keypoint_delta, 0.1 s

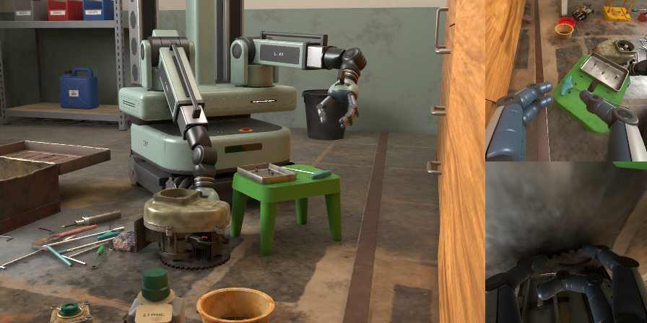R -108 569 1594, 1 89 -46, 93 -18 -32, 23, tips 0 -34 137, 12 32 147, -12 -22 98. L 263 244 1697, -33 68 -65, -89 0 46, 40, tips 0 29 145, 12 -28 147, -12 -28 147. Camera 585, 0 21 98, 100 0 0

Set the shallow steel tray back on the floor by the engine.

R499505493510496491483502500t500502501i500488499m500500500 L500500500504501498496501502t500500500i500500500m500500500
